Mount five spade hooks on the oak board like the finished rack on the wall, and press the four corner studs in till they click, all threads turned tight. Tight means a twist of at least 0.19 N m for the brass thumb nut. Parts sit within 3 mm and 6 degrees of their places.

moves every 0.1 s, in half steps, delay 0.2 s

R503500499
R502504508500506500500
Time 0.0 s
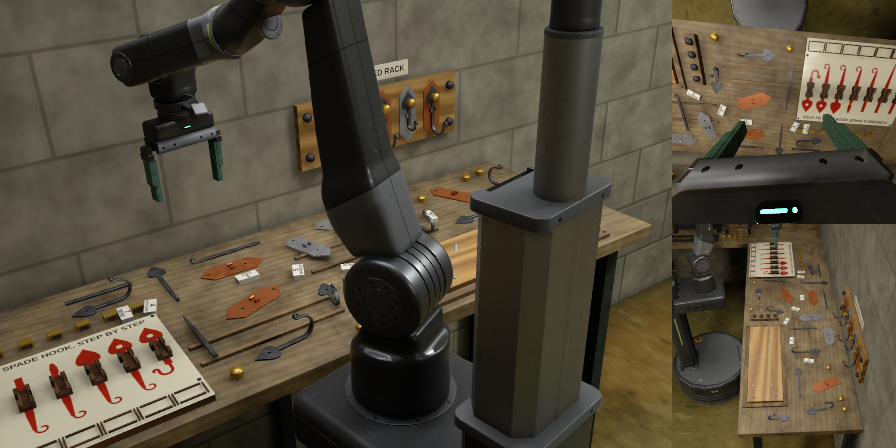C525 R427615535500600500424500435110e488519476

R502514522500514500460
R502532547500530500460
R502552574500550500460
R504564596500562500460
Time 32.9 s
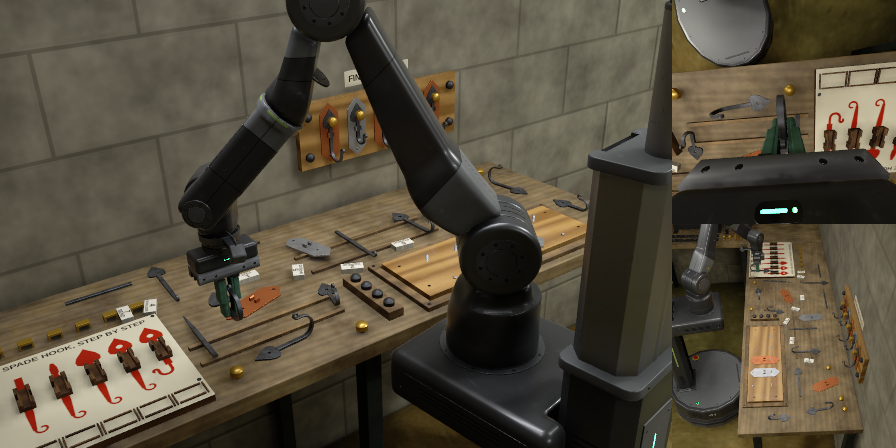C525 R448665517500600499414500448008e501532497

B489430499
B489428500
B490427500
B490427500
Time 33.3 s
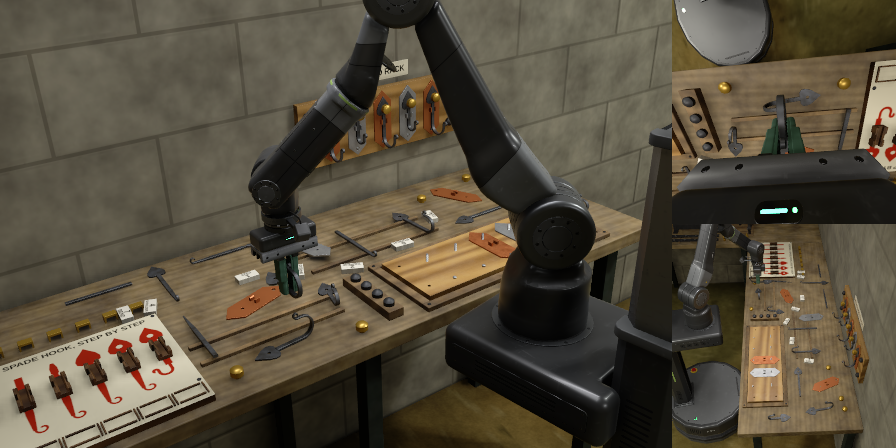C525 R473665533500600499414500448008e527532514

B489427499
B489427499
B489427500
B489428500
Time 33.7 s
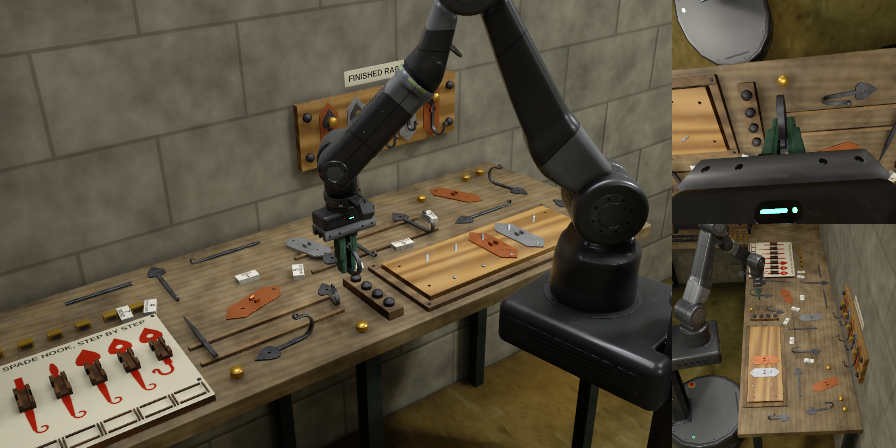C525 R500665550500600499414500448008e555532531

B490430500
B490433499
B490435500
B491437500
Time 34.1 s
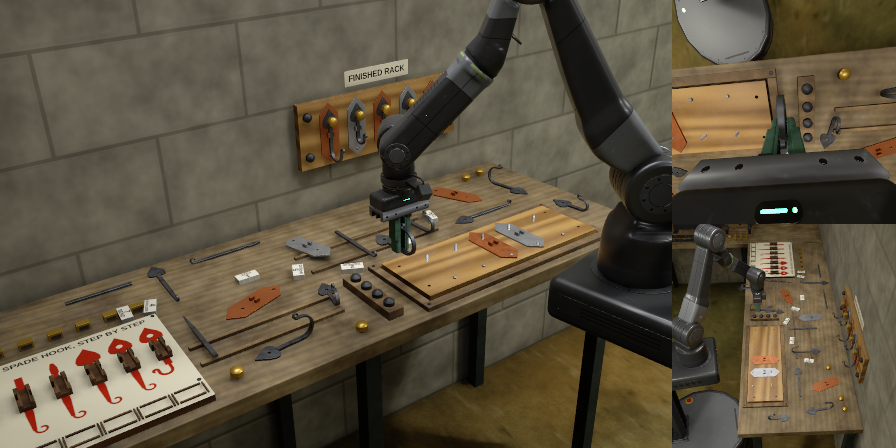C525 R527665567500600499414500448008e581532548

B492440500
B492444499
B492448499
B492452500
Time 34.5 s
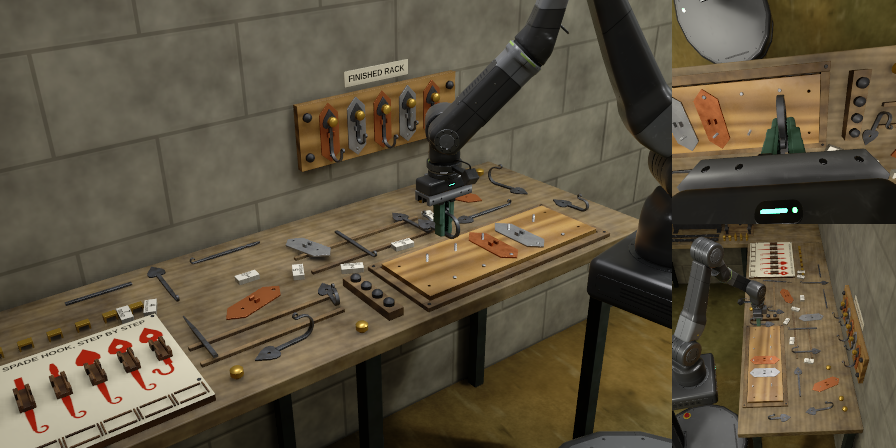C525 R550665582500600499414500449008e603532562

B493456500
B494460500
B495465500
B496471500
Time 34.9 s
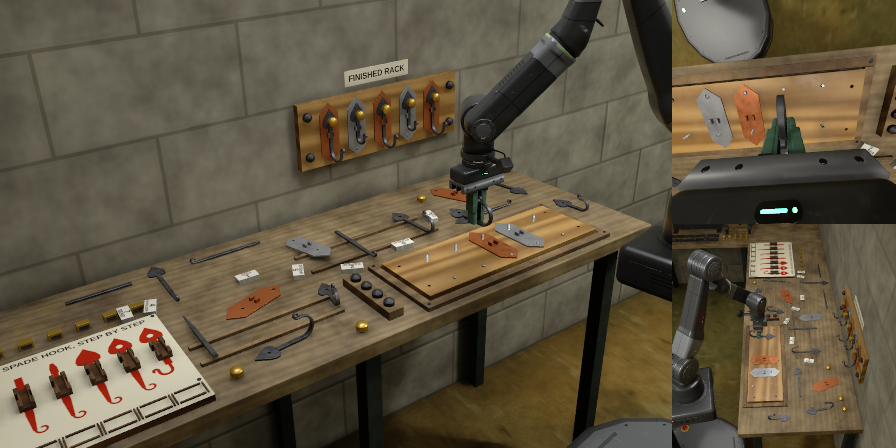C525 R568665593500600499414500449008e620532573

B497477500
B497482500
B498487500
B499492500
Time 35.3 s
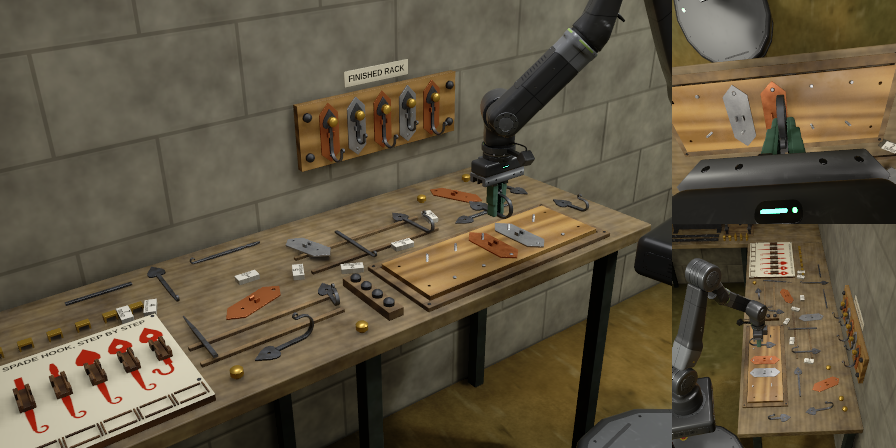C525 R578665599500600499414500449008e629532578

hold
hold
hold
hold
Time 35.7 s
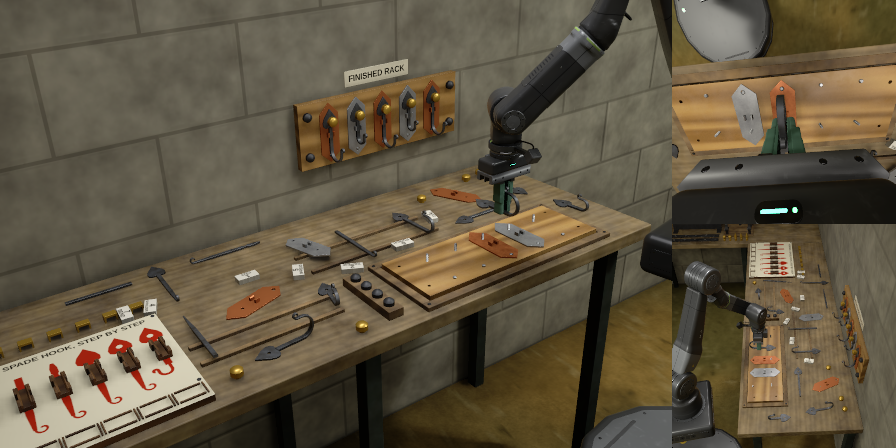C525 R580665601500600499414500449008e631532579

hold
R503486504
R503484506
R503522506
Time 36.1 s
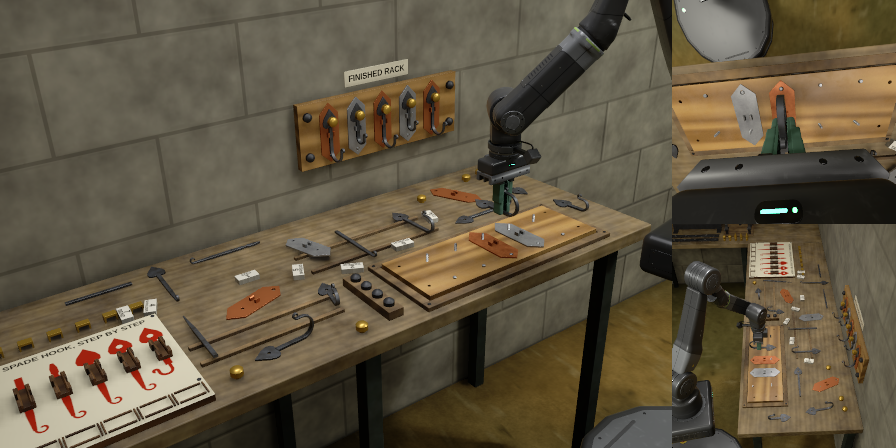C525 R580664601500600499414500449008e632532579

R504568505500498500500
R504580502
R502564501
R502540501
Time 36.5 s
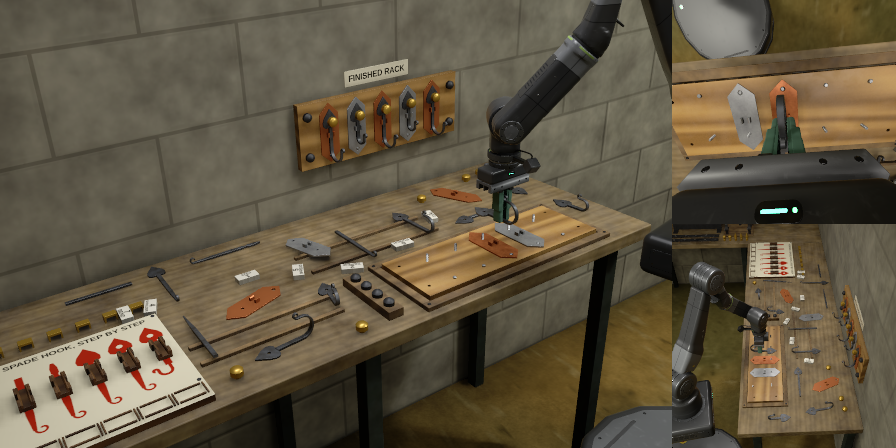C525 R581675602501600499415500448008e624537581

R503524499
R504510500
hold
hold
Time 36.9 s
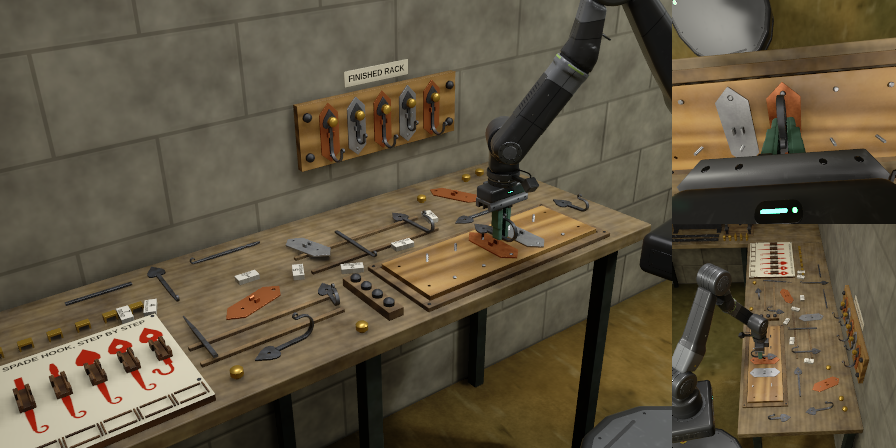C525 R581682602500600499415500448008e619541582

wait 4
R501500498
R501502498501502503500
R501504498
R503506499
R503508499
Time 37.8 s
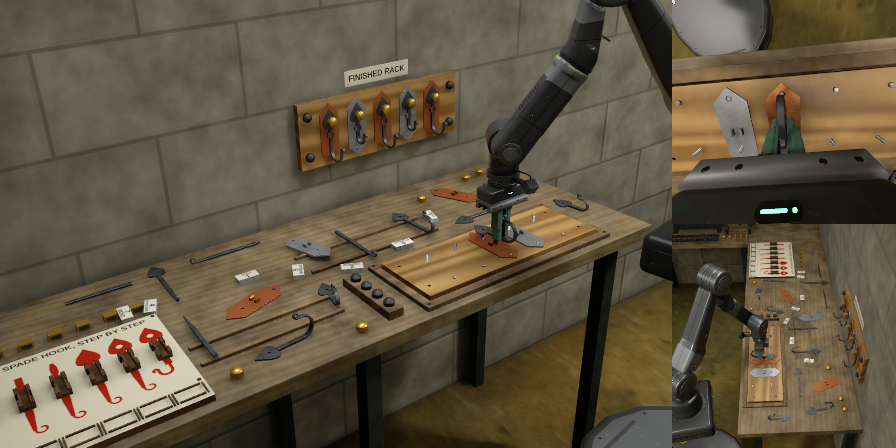C525 R580682602499600500414499449008e618541581

R502508501
R502508501
R503508499
R503508499
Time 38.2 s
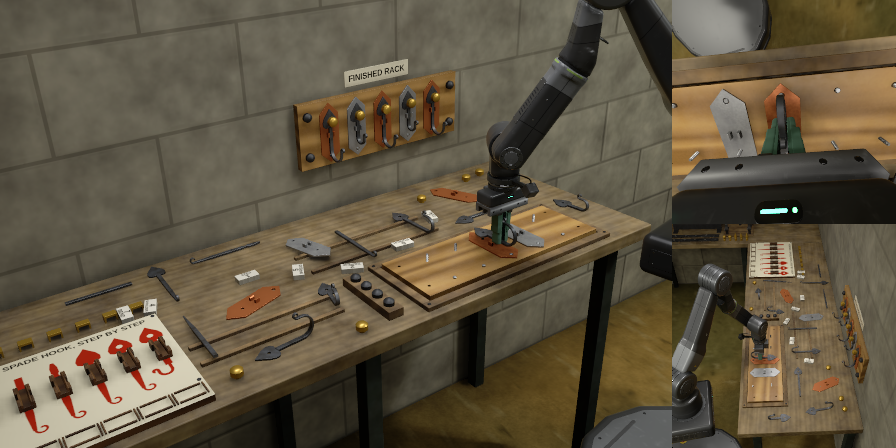C525 R580684602499600500414499449008e617543582

R503506499
R502506501
R502508501
R503506499
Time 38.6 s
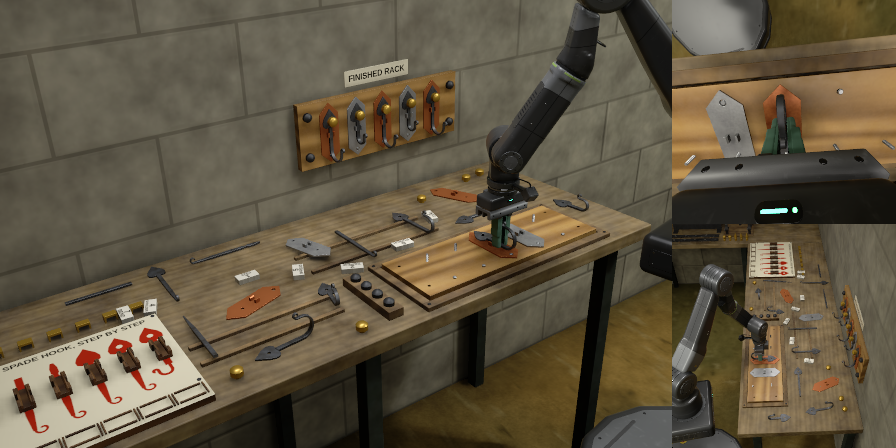C525 R580686602499600500414499449008e615544582

hold
hold
R502500501
hold
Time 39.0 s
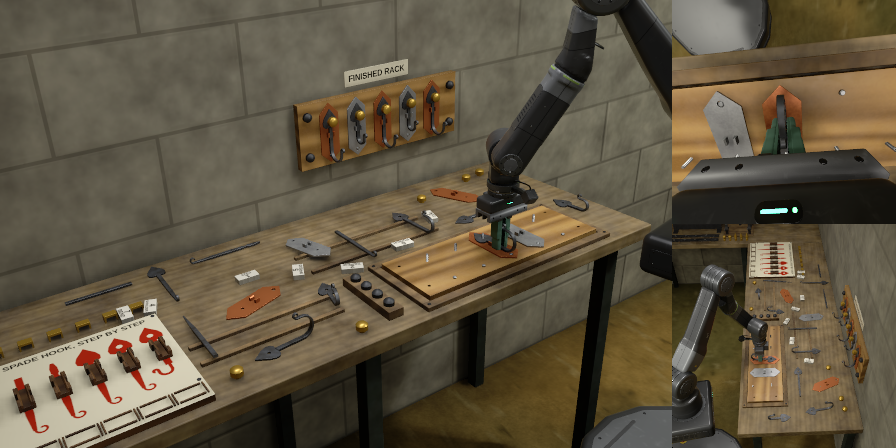C525 R580687602500600500414499449008e615545582

R502500501500500500519
hold
hold
hold
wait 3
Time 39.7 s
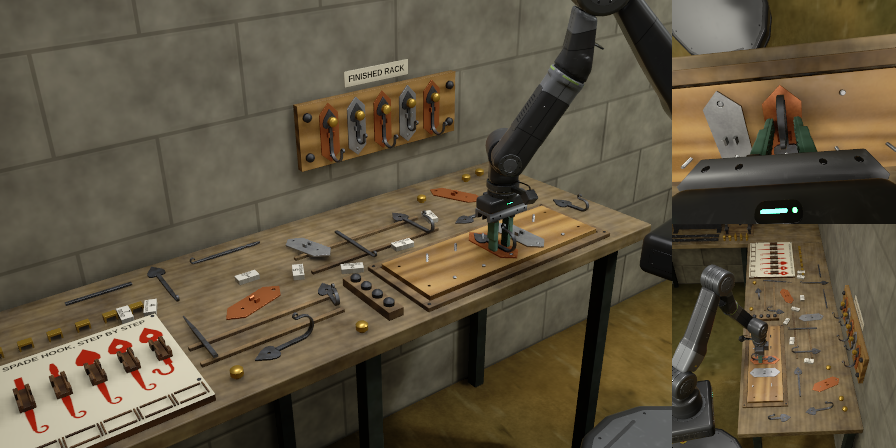C525 R580688602500600500414500449027e614545582

hold
R503484499
R503464499
R504440502
R501426507499498502500
R490430538499490502500
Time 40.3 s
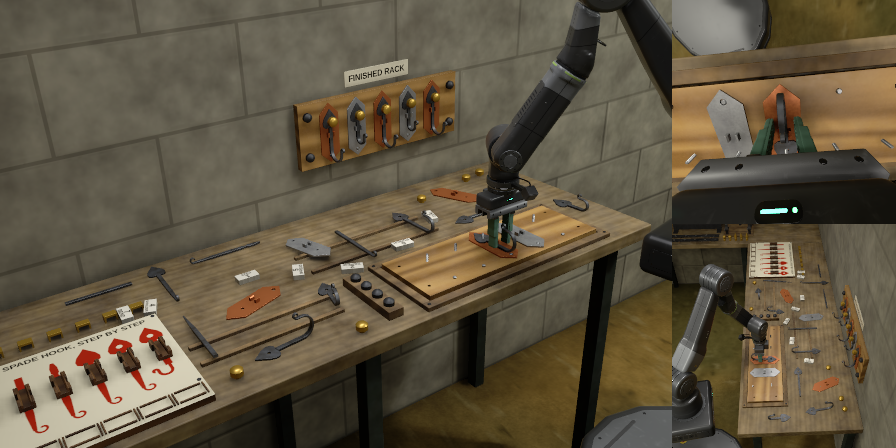C525 R580683602500600500414499449027e620540581

R479444575500480504514
R469464606501466507500
R463480621501454510500
R460492626503448511500
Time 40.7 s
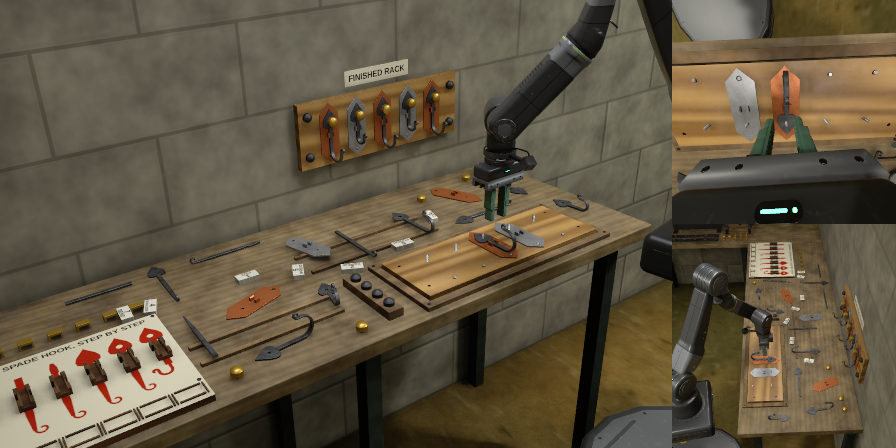C525 R577669613497600499420497440027e627536588

R459496628505448512500
R460498626505448512500
R462498627507448513500
R460502626507448513500
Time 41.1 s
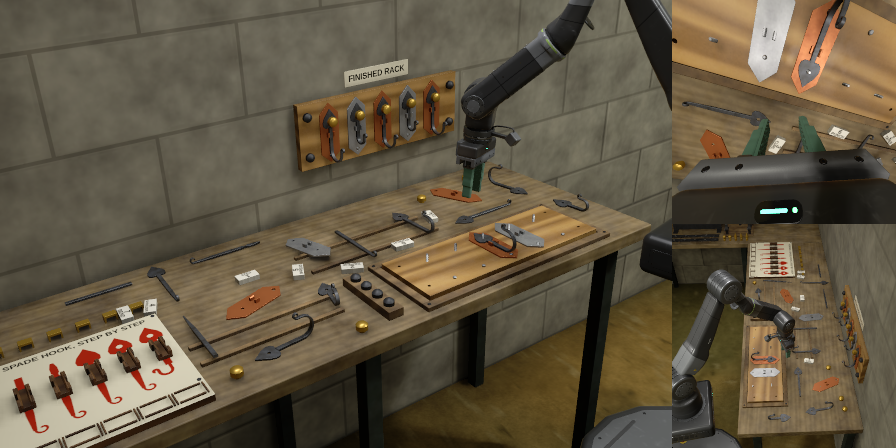C525 R568667640489599498449493414041e623543604

R458506625508448514500
R456520622509448512500
R456532613509450512500
R461550583509462512500
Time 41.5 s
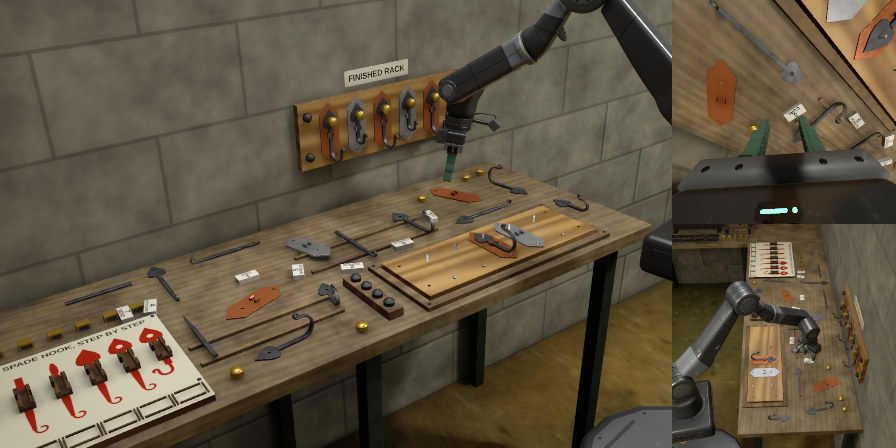C525 R558669668481598497486494401041e619555620

R469556549507474508500
R480548519504486505500
R491532504
R496514498502500501500
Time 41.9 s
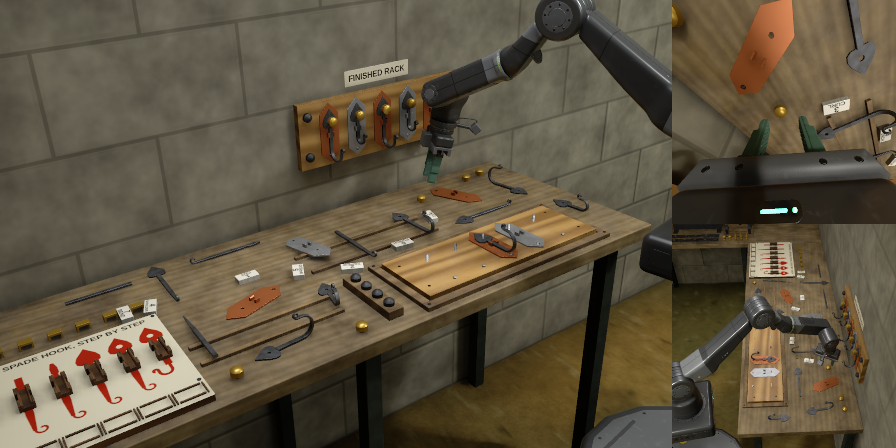C525 R550679684476597496512499401041e614569629

hold
hold
hold
hold
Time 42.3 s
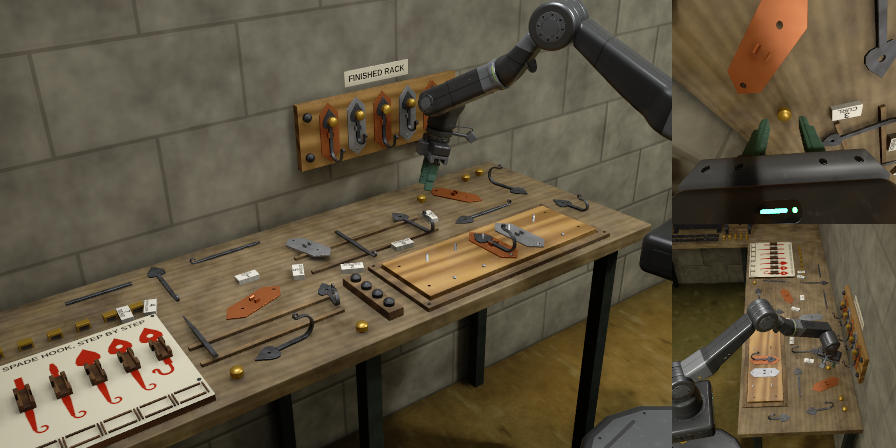C525 R549683684475597497513500401041e613570629

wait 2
R500506500
R498516499
R495526497
R492532498
R494530499
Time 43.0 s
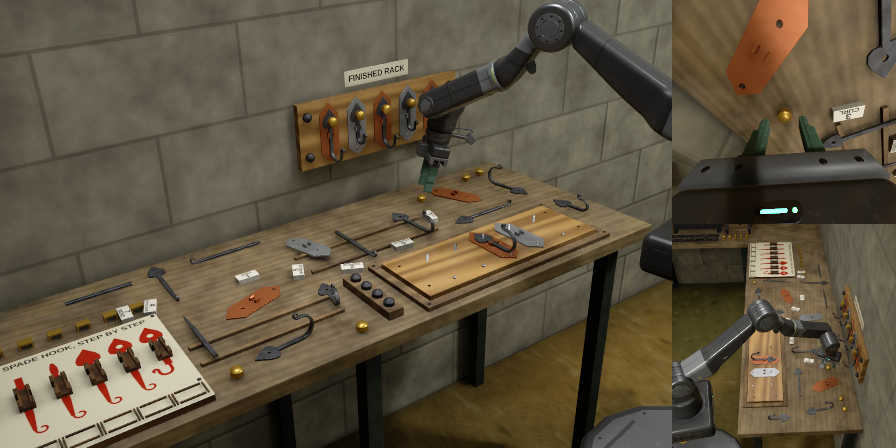C525 R548685684476597497513500401041e612573630

R496524498
R496512498
R499508497
hold
